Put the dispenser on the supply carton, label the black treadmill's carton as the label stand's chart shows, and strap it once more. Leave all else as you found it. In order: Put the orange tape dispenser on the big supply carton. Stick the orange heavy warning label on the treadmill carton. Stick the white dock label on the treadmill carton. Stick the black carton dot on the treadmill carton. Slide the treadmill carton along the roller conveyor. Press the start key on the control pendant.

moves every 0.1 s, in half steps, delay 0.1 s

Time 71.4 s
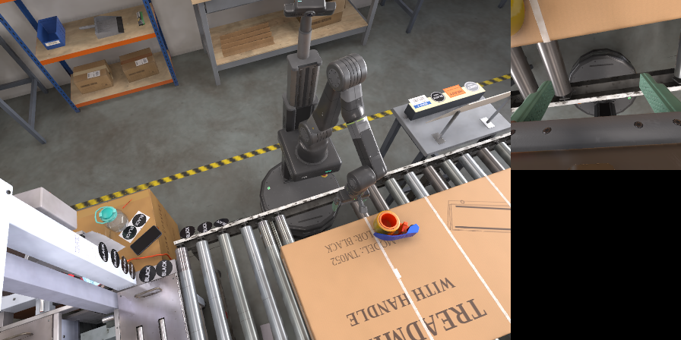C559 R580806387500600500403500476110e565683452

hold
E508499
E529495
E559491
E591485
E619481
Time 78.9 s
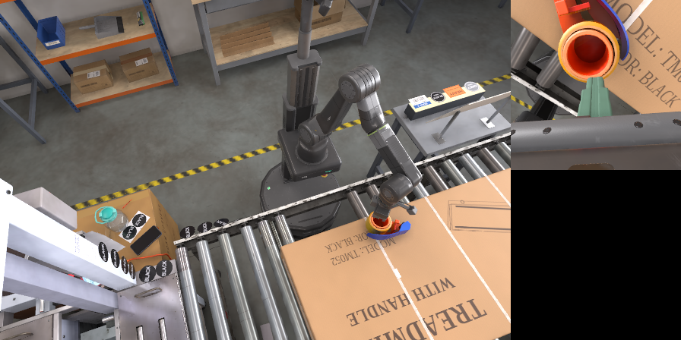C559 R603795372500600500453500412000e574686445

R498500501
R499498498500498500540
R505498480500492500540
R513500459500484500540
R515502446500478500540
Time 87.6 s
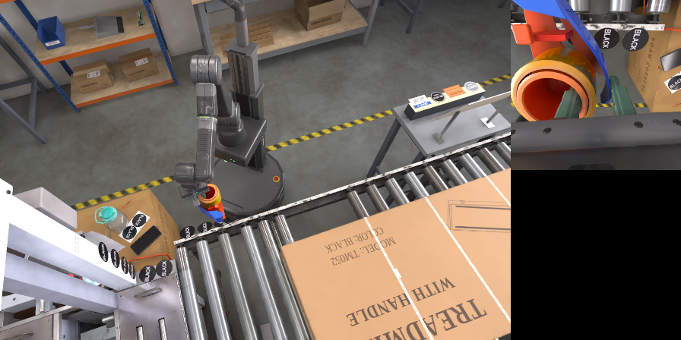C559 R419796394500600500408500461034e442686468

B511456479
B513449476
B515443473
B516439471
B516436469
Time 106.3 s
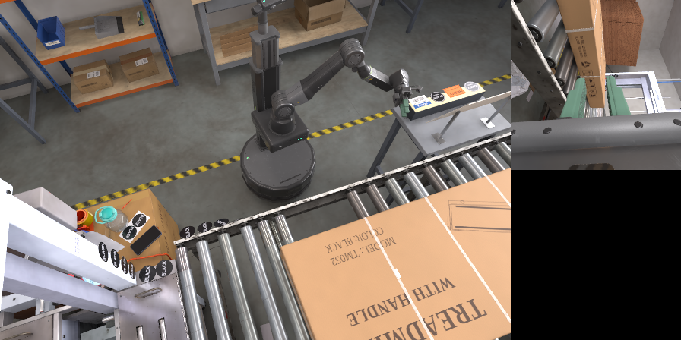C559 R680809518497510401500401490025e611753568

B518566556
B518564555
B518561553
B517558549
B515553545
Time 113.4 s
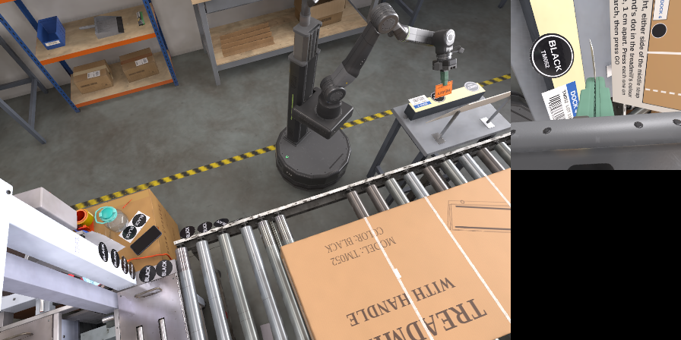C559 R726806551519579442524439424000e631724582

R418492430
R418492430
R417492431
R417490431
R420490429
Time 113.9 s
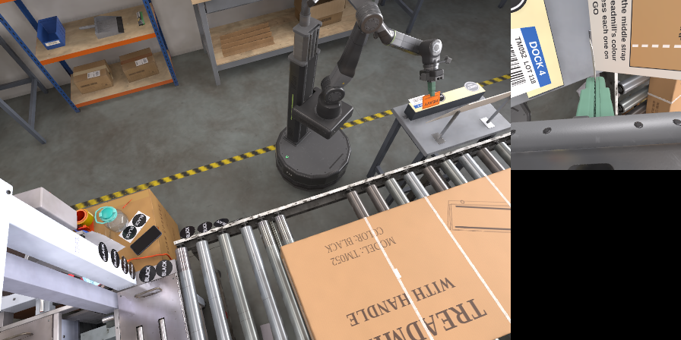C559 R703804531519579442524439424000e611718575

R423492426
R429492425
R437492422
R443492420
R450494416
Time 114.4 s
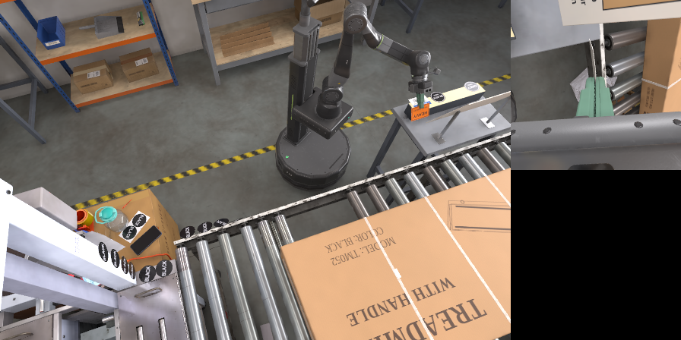C559 R685802510519580443524439424000e597716573

R456494414
R464494411
R469494408
R478496404
R485496399
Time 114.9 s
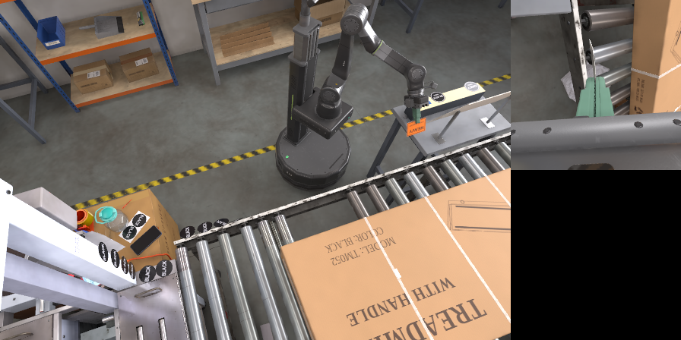C559 R675801485519580443524440424000e599716570

R491496397
R497494396
R500496393
R502496392
R503496391
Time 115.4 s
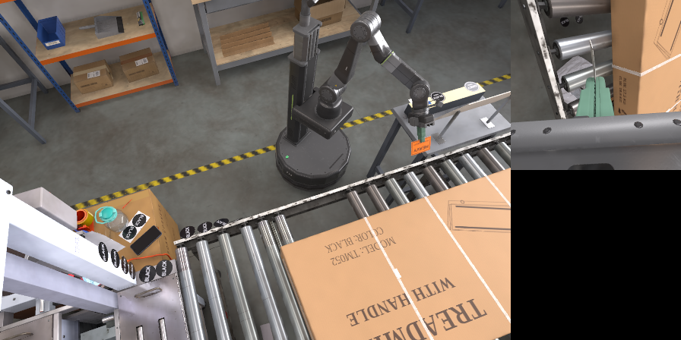C559 R674800456519580443524440424000e611719556

R503496391
R505496393
R503496394
R503496394
R501496395
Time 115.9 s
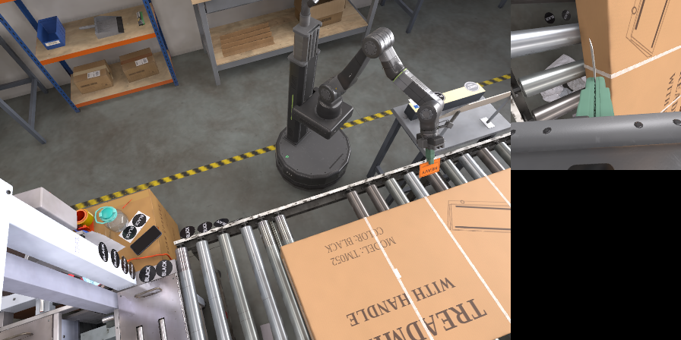C559 R675800426519580443524440424000e621727537

R501496395
R501496398
R500496418
R499496442
R501496473
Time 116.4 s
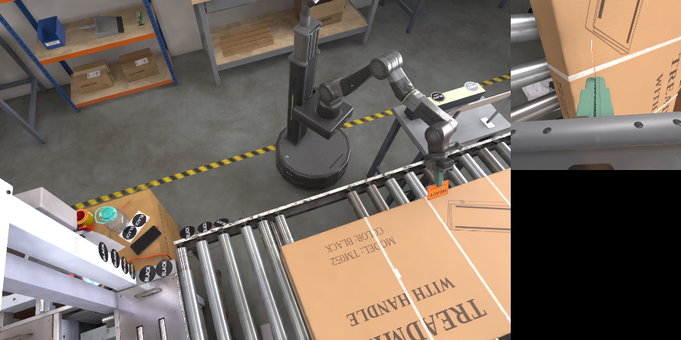C559 R676799402519580443524440424000e628739519

R500498493
hold
hold
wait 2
R501498504
hold
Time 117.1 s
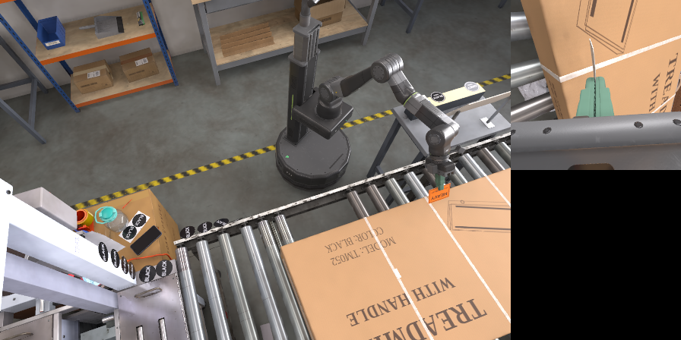C559 R676799400519579442524439424000e628739518

R501496504
hold
R499498503
hold
R507504500
R519512496
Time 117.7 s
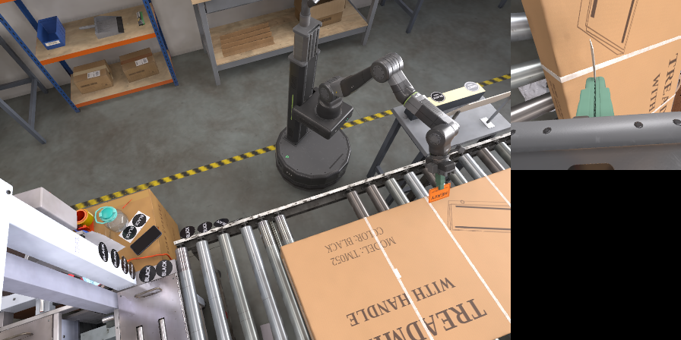C559 R676799401519579442524439424000e629739518

R536524492
R551536490
R552542491501498502500
R539542497504500502500
R523540509506500501500
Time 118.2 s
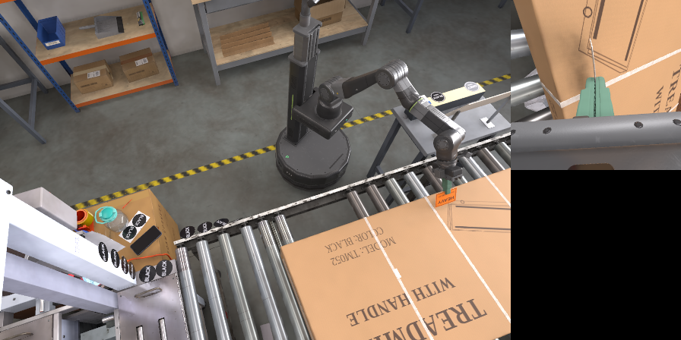C559 R687808398518580443525441424000e637747513

R507538517508500502500
R497534517509500503500
R495528511508500502500
R497524507507500503500
R496522505507500503500
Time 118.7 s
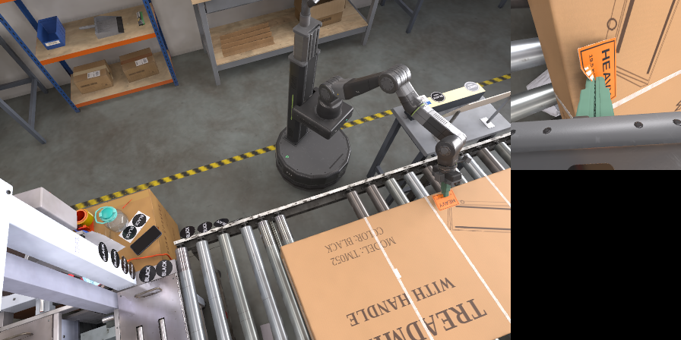C559 R689818401517585449526447419000e638750511

R498516504
R499512503503500501500
hold
hold
R500500500500500500500
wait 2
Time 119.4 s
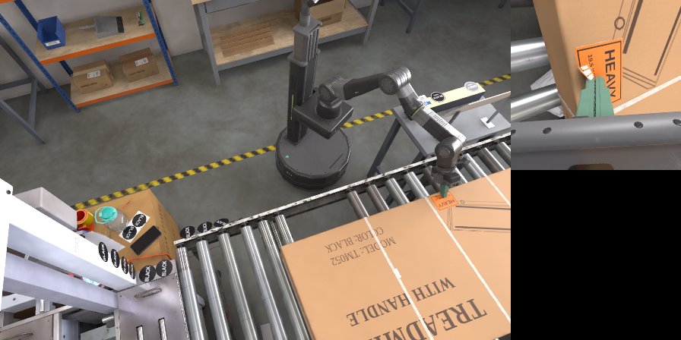C559 R689819401516585451526448419000e639750511

hold
R499498503
hold
hold
hold
R498498501500500500512
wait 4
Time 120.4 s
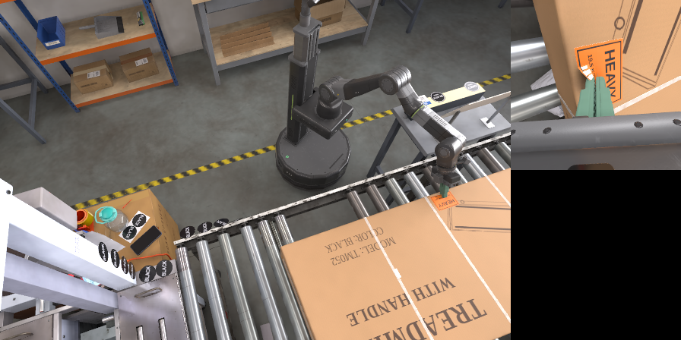C559 R689819401516586451526448419011e638750511

hold
R499496506
R496488515503500501500
R494478523
R494470519
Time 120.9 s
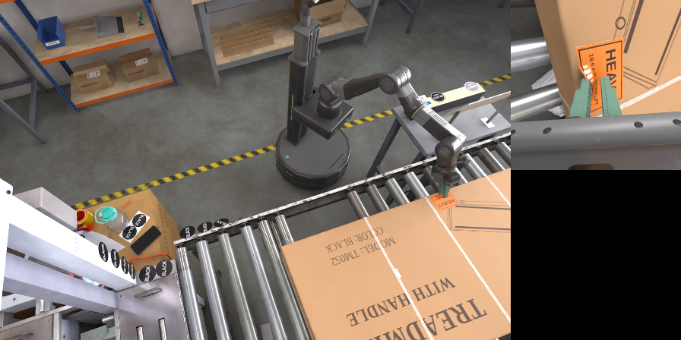C559 R688818403516586452526449418012e637748513

R498470501
R513488455
R522510422
R517528443
R505530482
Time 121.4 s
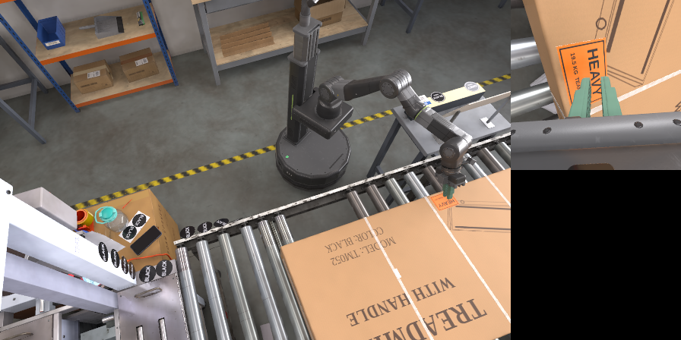C559 R691816393516587452526450418012e642759504

R499524503
R498522504
R499516506
R497514509
R493512522
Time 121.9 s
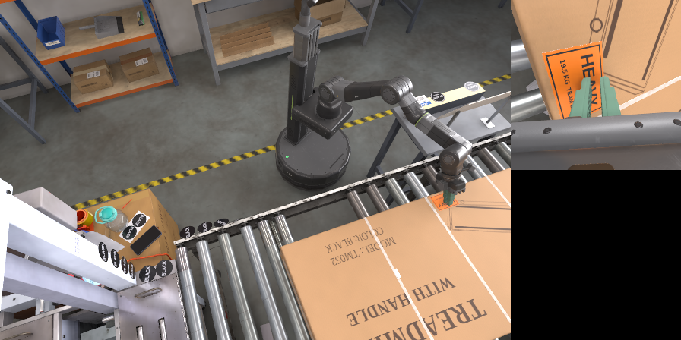C559 R691820393516586451526448419010e641758504

R489510534
R488510542
R488510539
R492510527
hold
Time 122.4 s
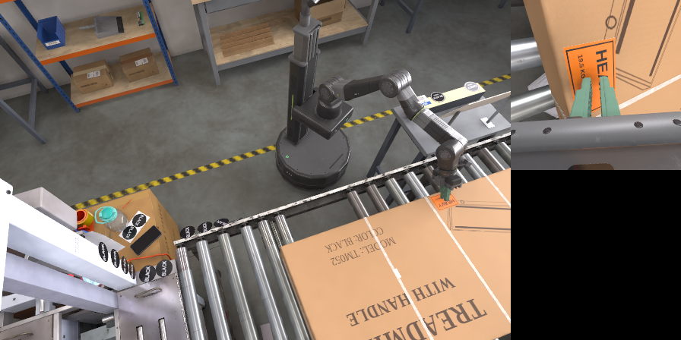C559 R689819399516585450526448419010e639751510

hold
hold
R499496513
R496480519504500502515
R488460539
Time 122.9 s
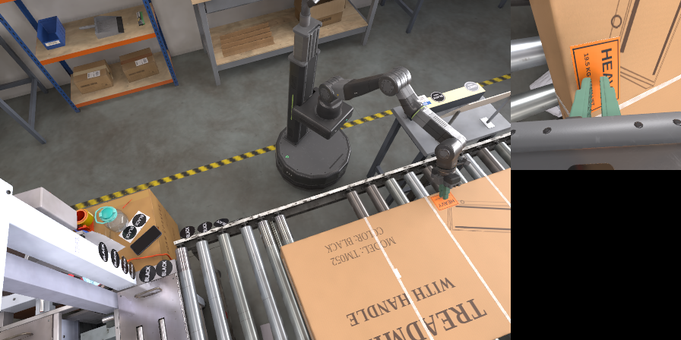C559 R688819401516586451526449418012e638750511

R482448558500500500500
R477450576
R475460587499500498500
R478470595496500498500
R481480600492500498500
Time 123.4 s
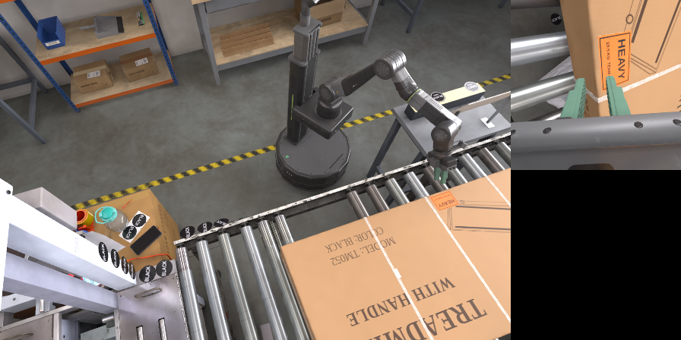C559 R683807420517585451526448419025e628733529

R485490602489500498500
R488494603488500496500
R488496603488500496500
R488496603488500496500
R488496603488500496500
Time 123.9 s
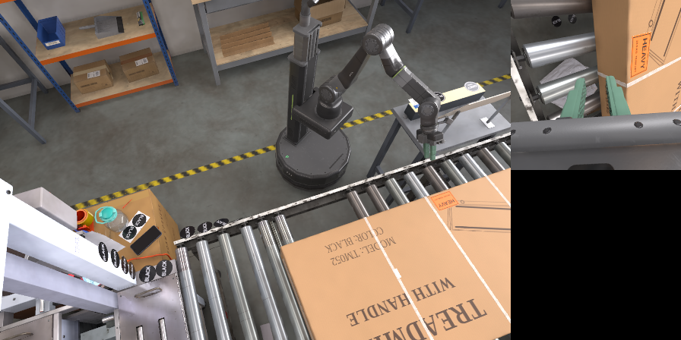C559 R679805447519579441524438425025e616721551

R488498603489500495500
R487498601489500495500
R487496601488500496500
R490496603487500495500
R494498601487500495500
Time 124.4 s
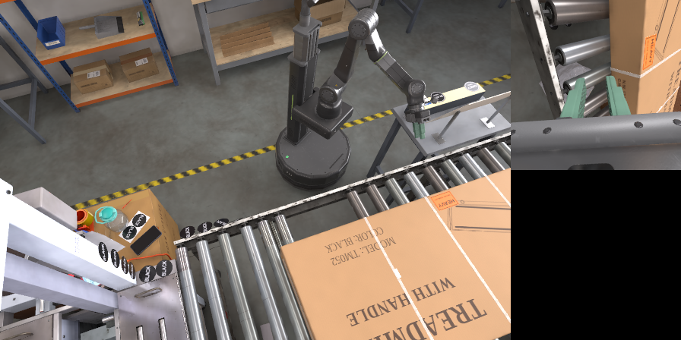C559 R675804476522570432522429433025e602716567

R497500599487500495500
R500502599485500496500
R504502599485500496500
R509502598485500496500
R511502599485500496500
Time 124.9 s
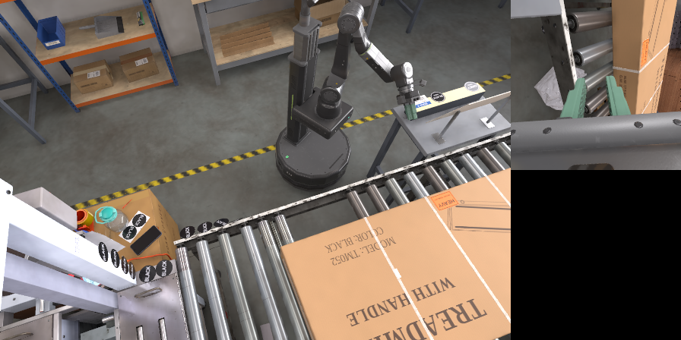C559 R675804504525558423518419445025e593716574

R513502598484500494500
R518504597484500494500
R520506597482500495500
R525506597482500495500
R528506597482502495500
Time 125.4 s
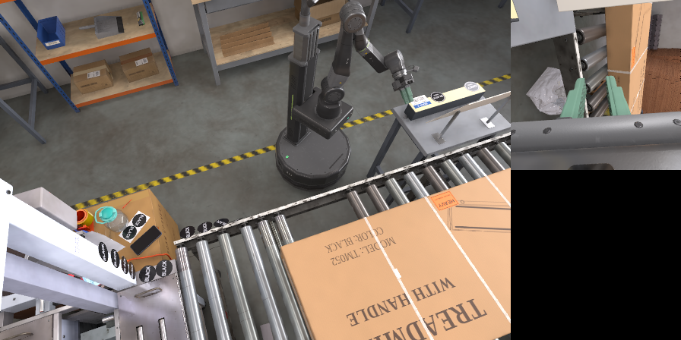C559 R679805531529543414514410459025e601716576

R528506597481502494500
R529508599481502494500
R529508599481502494500
R529508599479500495500
R529508599481500496500
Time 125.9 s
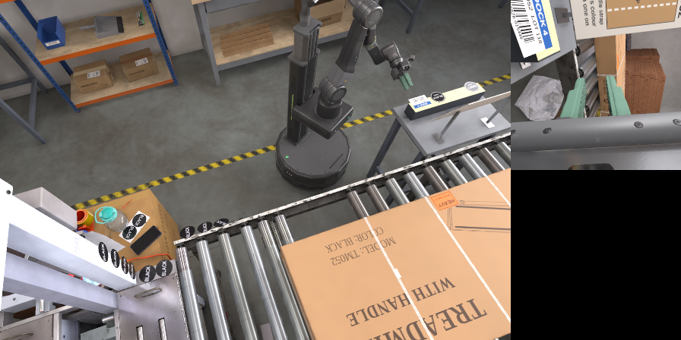C559 R687807559531525408507403476025e621721592

R528506595482502495500
R521506577485502496500
R515504555489502498500
R507502529
R503500508499500498500
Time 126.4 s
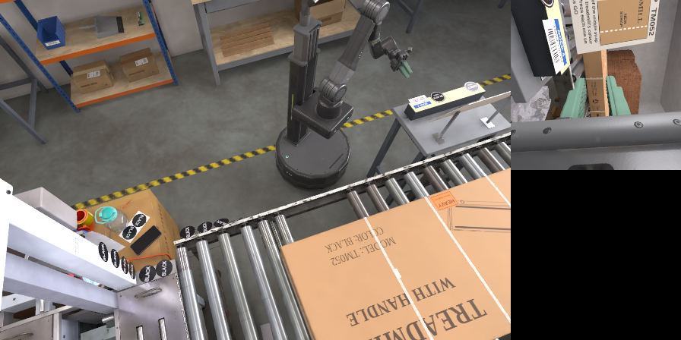C559 R693809580531510405503401490025e631729607

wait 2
R499500498
hold
R498500497
R498502494
hold
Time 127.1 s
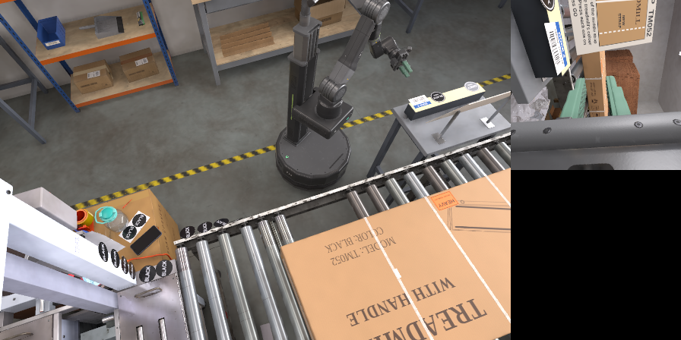C559 R693809580531510405503401490025e631729607

hold
hold
R507516488497500499500
R516534477494500499500
R526554468494500499500
R531568460493500497500
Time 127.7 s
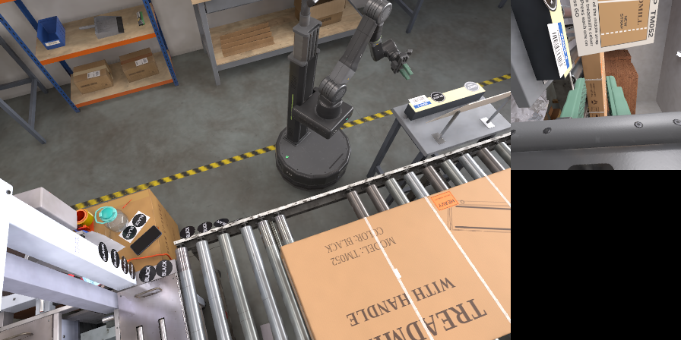C559 R695814576531507405502400493025e639733609

R535574455491500497500
R533570453492500498500
R528550452494500499500
R521526452
R517510450
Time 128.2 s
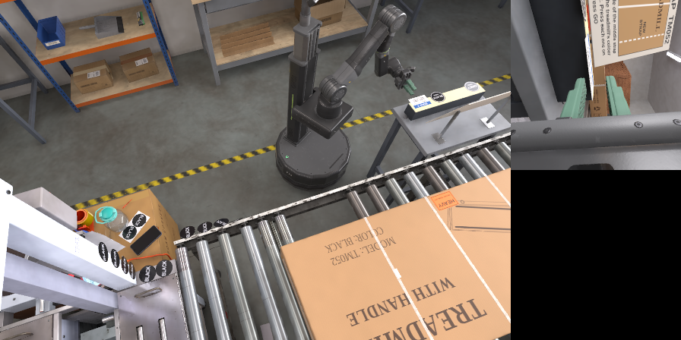C559 R704831564530500405500400500025e659746607

R513502452
R507500471
hold
hold
R499498498499500498475
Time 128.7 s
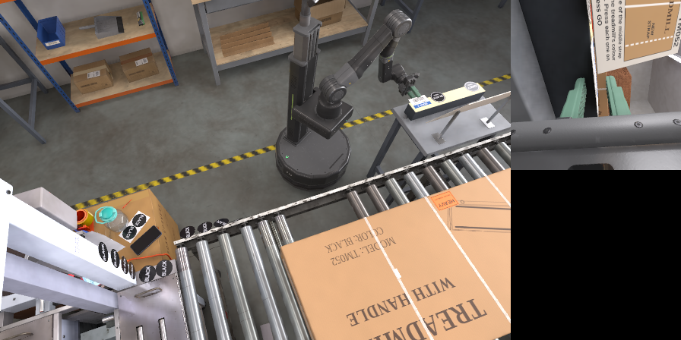C559 R707832556531500405501400500025e661746602

R499498498
hold
hold
hold
hold
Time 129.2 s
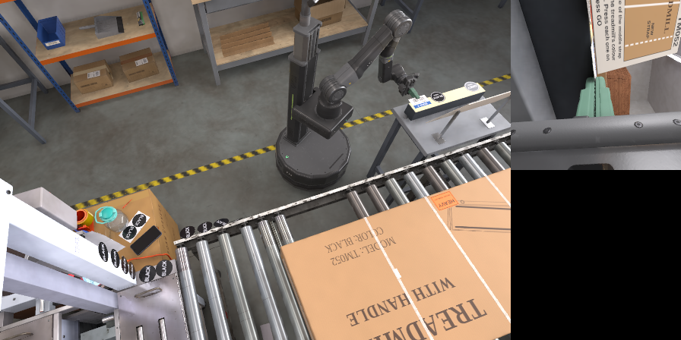C559 R707832556531500405500400500000e661747602

hold
hold
R499496498515500504500
R499494498531500510500
R499494498537500511500
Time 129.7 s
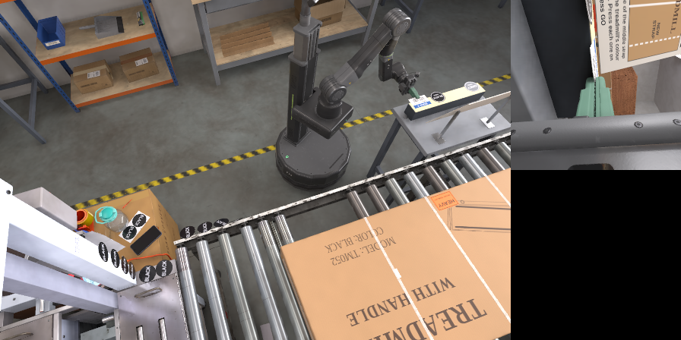C559 R707832556530513406504401488000e655741600

R499494498536500510500
R499494498534500511500
R499494498534500511500
R499494498534500511500
R499494498534500511500
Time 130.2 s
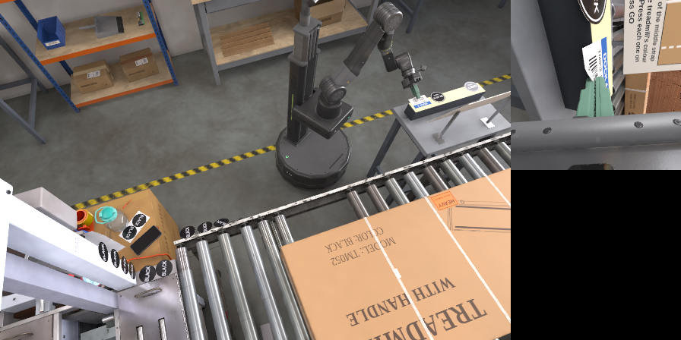C559 R707831556527548417515412454000e640729592

R499490498534500511500
R499488498534500511500
R499480498534500511500
R499472498532500507500
R497462499519500504500
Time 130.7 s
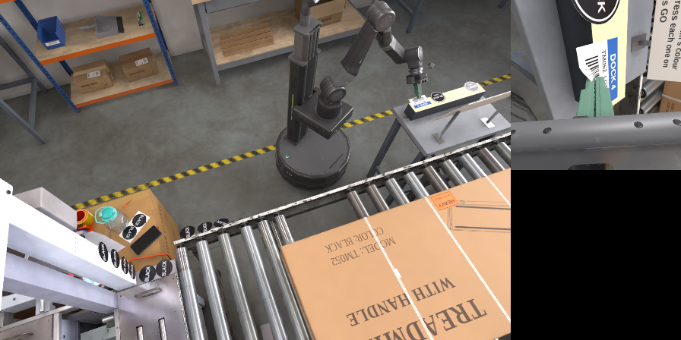C559 R707830556519578440524437426000e629723584

R497450502506500501500
R496456505500500500500
R498468501
R490464500
R481462501
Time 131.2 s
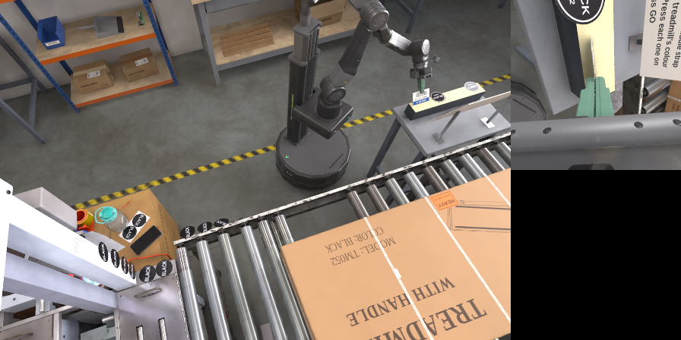C559 R706819556519580443525439424000e621720582

R469452494
R460446481
R455456451
R452474426
R450482413
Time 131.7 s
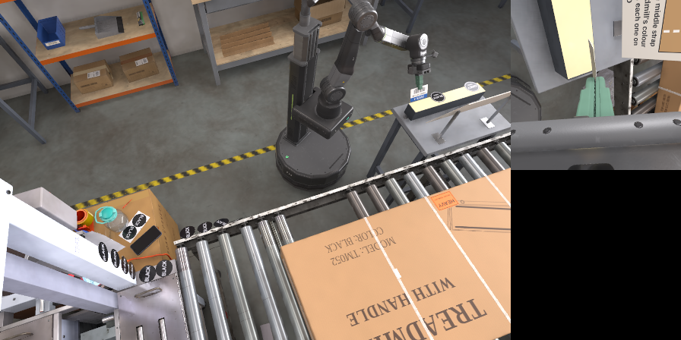C559 R696808547519580443525439424000e605717577

R450484408
R449486407
R450486406
R453486406
R456488404
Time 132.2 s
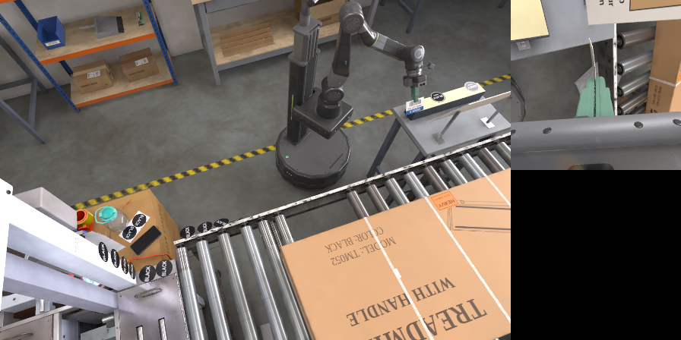C559 R683804521519580443525440424000e593716574

R461490403
R462490402
R465492403
R469494400
R475494399
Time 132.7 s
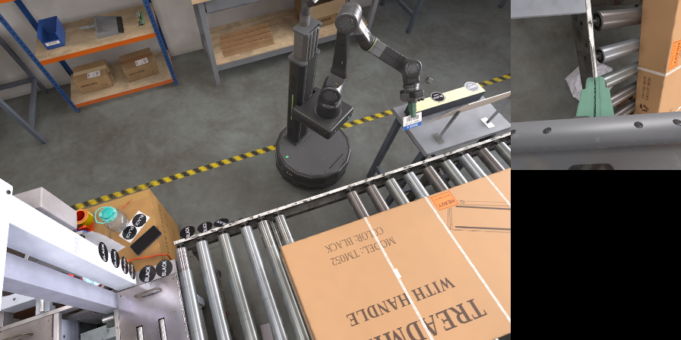C559 R673802494519580443525440424000e593716573

R476494398
R480496395
R481496394
R483496393
R484496395
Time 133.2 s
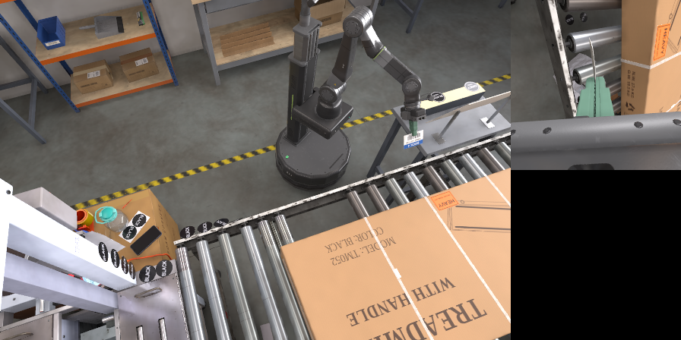C559 R667800466519580443525440424000e603717564

R482498396
R482498396
R484498395
R484496395
R482496396
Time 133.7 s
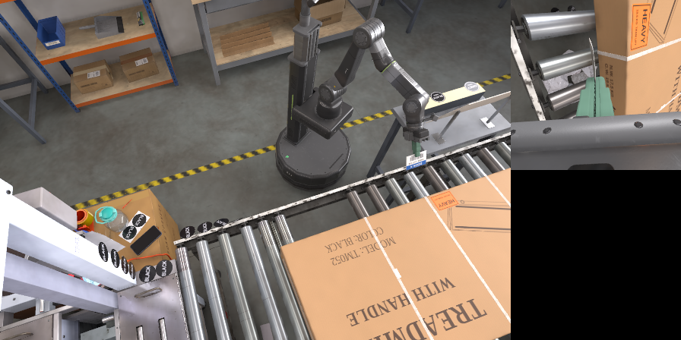C559 R663800437519580443525440424000e612721547

R481496397
R481496397
R482496399
R482496399
R482496403
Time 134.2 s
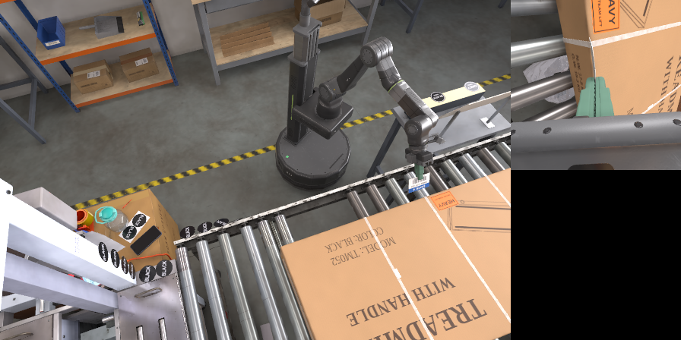C559 R658800408519580443525440424000e618731526

R485496421
R489496445
R495496472
hold
hold
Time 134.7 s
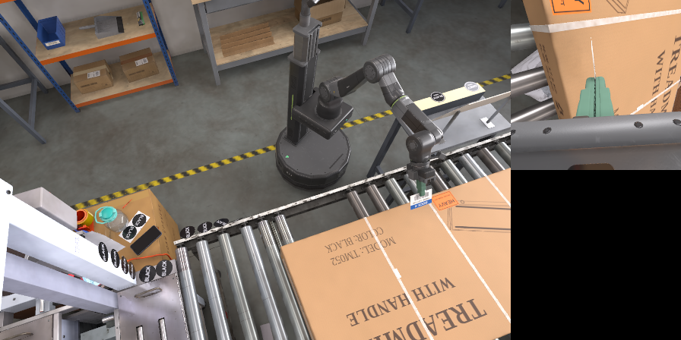C559 R655799394519580443525440424000e619737516

hold
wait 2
R501496504
R502496506
R502496506
hold
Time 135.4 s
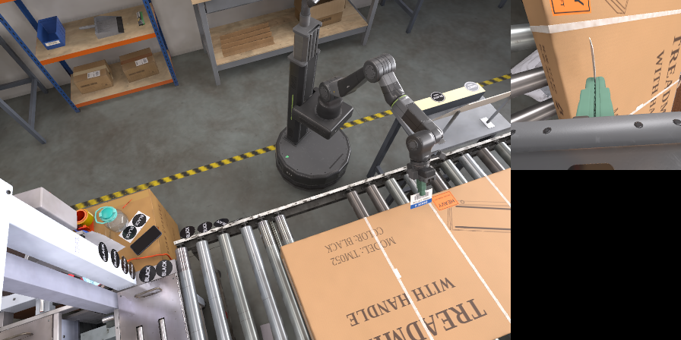C559 R656799395519579442524439424000e619737516

hold
R502512492
R505528479
R509546470501500502500
R510556472504500502500
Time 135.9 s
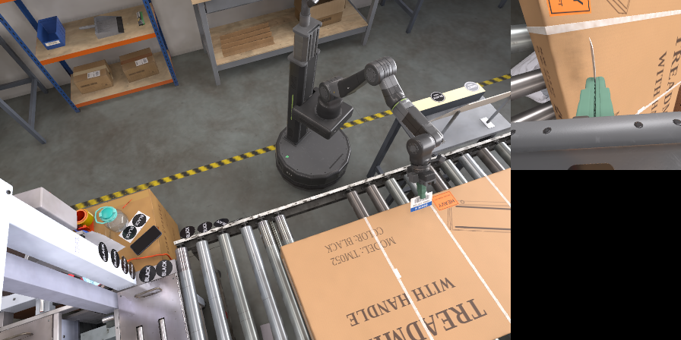C559 R657805390519580443525440424000e621741512

R505556489507500503500
R497546509509500503500
R496536515509500503500
R498530511508500502500
R498528508507500503500
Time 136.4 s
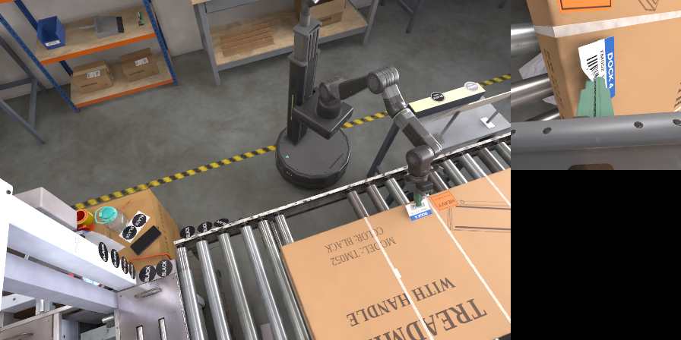C559 R657818390516585449526447419000e623746507

R497522507506500501500
R501512504
R501512504503500501500
hold
hold
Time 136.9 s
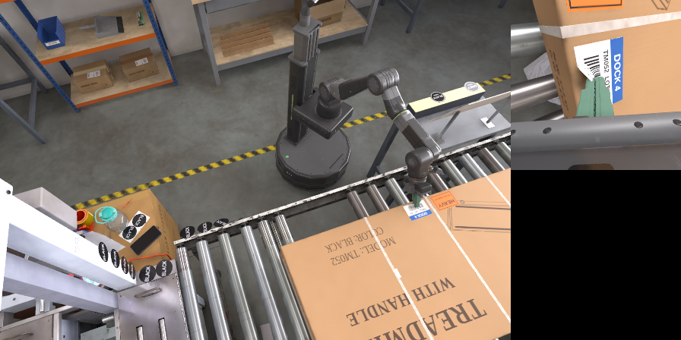C559 R657820391516585450527448419000e624746506

R501498502500500500500
hold
hold
hold
R499500503500500500512
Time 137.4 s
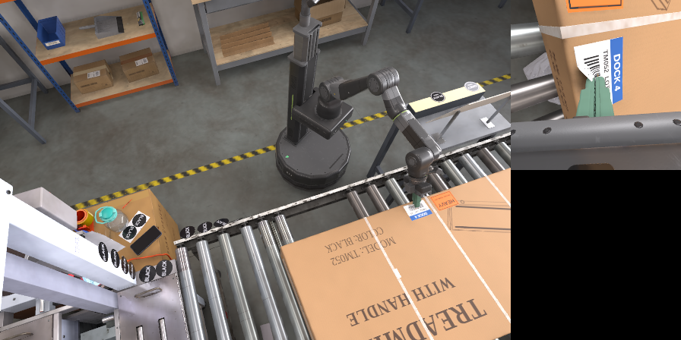C559 R657820391516585450527448419000e624746506

hold
hold
hold
hold
R498500504
